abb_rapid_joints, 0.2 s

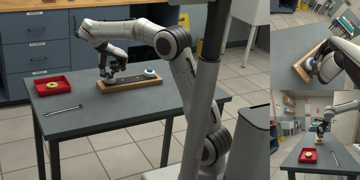R joints -24 27 78 -66 94 72, 681 130 70, -1 -1 -100, 38 -92 0, 4, tips 22 48 155, 26 84 157, 9 63 95, -14 59 85, -31 58 77. Torso joints 376. Camera -654 622 791, 79 -37 -49, -39 -92 6
MoveAbsJ [-24.1,27.2,78.3,-66.4,94.5,72.2], vmax, fine, tool0;
g_MoveTo 4.2;
Set_thumb [22.3,47.9,155.1];
Set_index [26.3,84.2,157.1];
Set_middle [9.1,62.5,94.9];
Set_ring [-13.8,59.0,84.7];
Set_little [-31.2,57.6,77.0];
Set_torso [376.3];

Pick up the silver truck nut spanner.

MoveAbsJ [-24.1,27.2,78.3,-66.4,94.5,72.1], vmax, fine, tool0;
g_MoveTo 4.8;
Set_thumb [23.3,47.5,155.2];
Set_index [25.9,85.6,157.1];
Set_middle [9.1,61.5,101.4];
Set_ring [-14.3,59.0,88.3];
Set_little [-30.2,56.0,81.0];
